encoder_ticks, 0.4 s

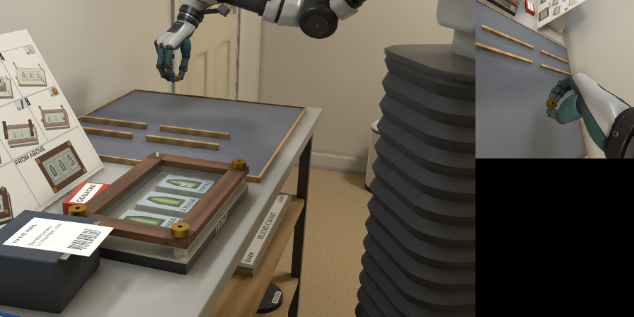R joints 37 41 64 62 -81 -51, 535 -490 104, 0 0 -100, 82 57 0, 18, tips 15 29 124, 24 62 125, 6 62 126, -11 43 56, -22 42 51. Torso joints 389. Base. Camera 717 977 434, -22 -91 -35, -97 22 3
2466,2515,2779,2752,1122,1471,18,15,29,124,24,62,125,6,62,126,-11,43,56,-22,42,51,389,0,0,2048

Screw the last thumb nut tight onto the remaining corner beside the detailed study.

2525,2465,2734,2758,1008,1302,3,16,41,122,23,57,124,6,56,124,-11,44,55,-21,41,51,389,0,0,2048
